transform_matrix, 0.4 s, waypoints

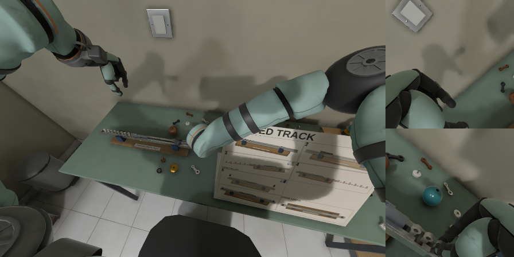R 455 52 72, 0 9 -100, 99 -14 -1, 0, tips 13 30 104, 14 41 105, 6 38 53. L 433 280 336, 0 0 -100, -99 -12 0, 14, tips 13 -21 104, 13 -58 105, 6 -37 62. Base. Head 11 41. Camera 165 19 538, 61 15 -78, 20 -98 -3
right matrix: 0.145 0.989 -0.001 0.455 0.985 -0.144 0.095 0.052 0.094 -0.014 -0.995 0.072; gripper: 0.000; thumb: 0.013 0.030 0.104; index: 0.014 0.041 0.105; middle: 0.006 0.038 0.053
left matrix: 0.121 -0.993 -0.002 0.433 -0.993 -0.121 -0.002 0.280 0.002 0.002 -1.000 0.336; gripper: 0.014; thumb: 0.013 -0.021 0.104; index: 0.013 -0.058 0.105; middle: 0.006 -0.037 0.062
base: 0.000 0.000 0.000
head: 0.199 0.720

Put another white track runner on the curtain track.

right matrix: 0.137 0.991 -0.004 0.456 0.985 -0.136 0.103 0.056 0.101 -0.018 -0.995 0.071; thumb: 0.015 0.039 0.101; index: 0.015 0.038 0.103
left matrix: 0.121 -0.993 -0.001 0.433 -0.993 -0.121 -0.002 0.280 0.002 0.002 -1.000 0.336; index: 0.013 -0.057 0.105
head: 0.198 0.720
